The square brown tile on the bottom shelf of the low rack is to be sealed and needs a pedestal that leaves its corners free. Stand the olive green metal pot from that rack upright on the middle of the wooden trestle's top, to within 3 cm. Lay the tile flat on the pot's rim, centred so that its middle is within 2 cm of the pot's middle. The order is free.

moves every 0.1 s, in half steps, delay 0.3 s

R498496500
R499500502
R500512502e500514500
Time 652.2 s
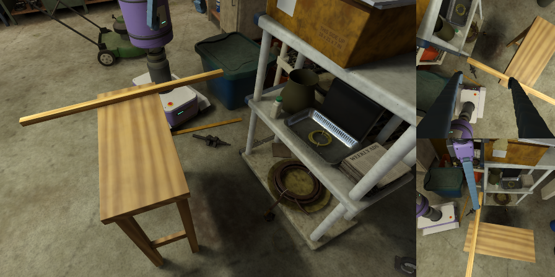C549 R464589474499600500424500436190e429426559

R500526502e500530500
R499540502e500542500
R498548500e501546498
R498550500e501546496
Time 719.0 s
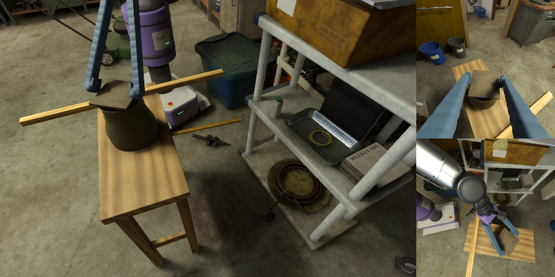C549 R420605387483576437403500526122e418467543

R499508502
R499496502
hold
hold
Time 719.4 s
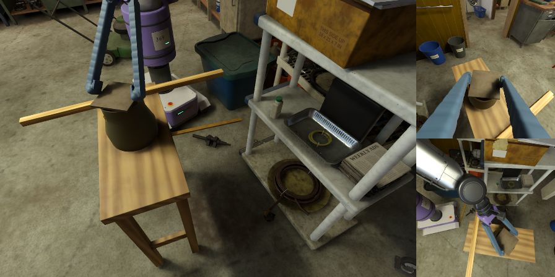C549 R420607388483576437403500526122e419467543

hold
hold
hold
R500496500500498498533
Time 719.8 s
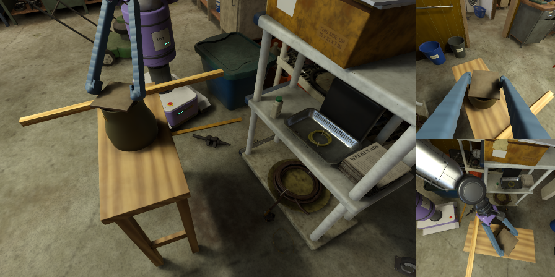C549 R420607388483576437403500526122e418467543

hold
R499496502500500500500
hold
R500494502
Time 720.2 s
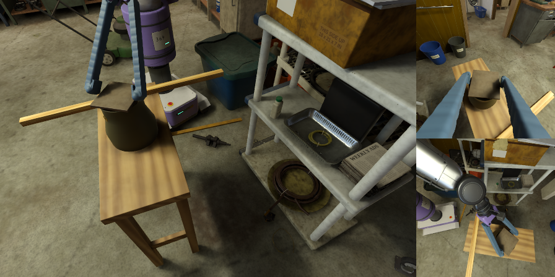C549 R420607388483576437403500525129e418467543

R499486502
R501474506
R502456516
R504440526
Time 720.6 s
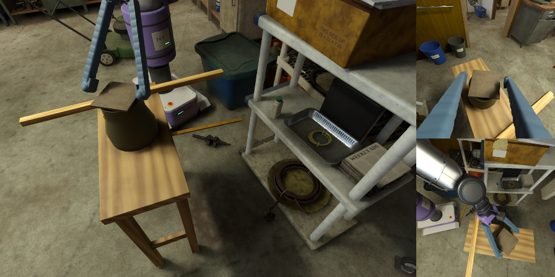C549 R420607388483576437403500525156e418467543

R508428539
R512422548
R514424554
R513430552502500500500
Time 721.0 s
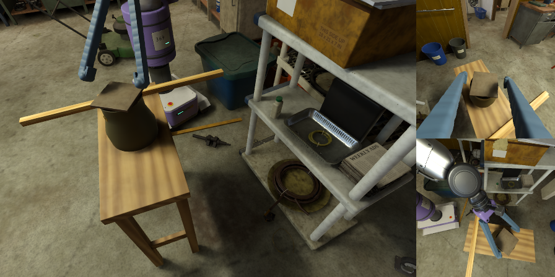C549 R421597392483576437403500525156e418463548

R510448541
R507462529
R502480516
hold
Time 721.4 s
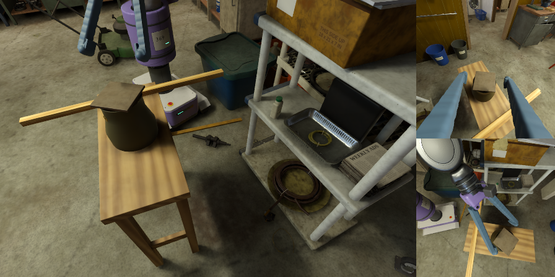C549 R424583401484576437403500525156e417455562

hold
hold
hold
hold
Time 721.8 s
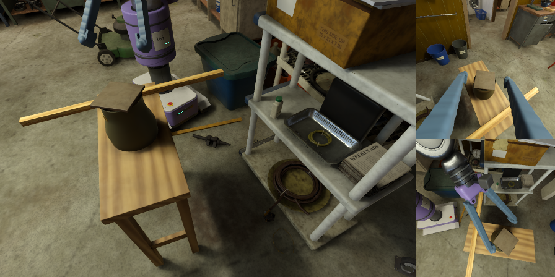C549 R425579405484576437403500525156e416453567

hold
hold
hold
hold
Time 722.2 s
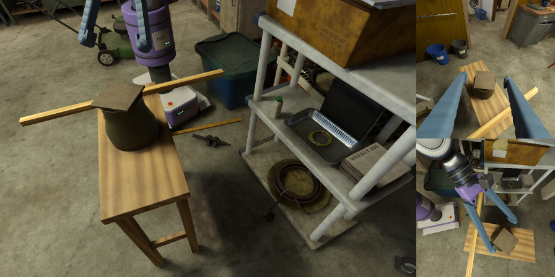C549 R425579405484576437403500525156e416453566

hold
hold
hold
hold
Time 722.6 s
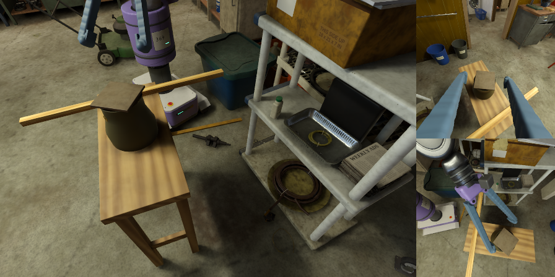C549 R425579405484576437403500525156e416453566

hold
hold
hold
hold
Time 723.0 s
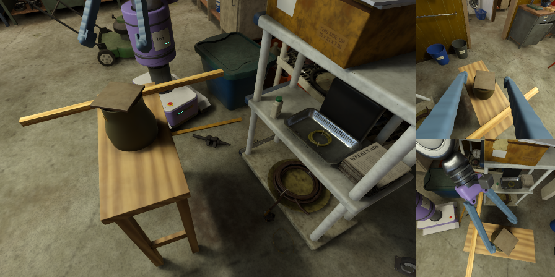C549 R425579405484576437403500525156e416453566

hold
hold
hold
hold
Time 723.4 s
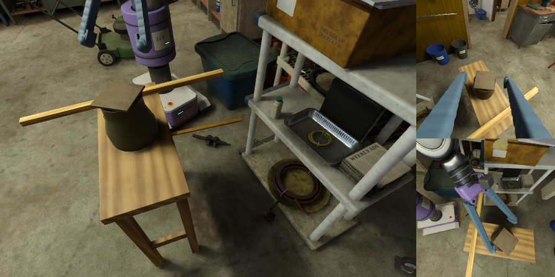C549 R425579405484576437403500525156e416453566

done
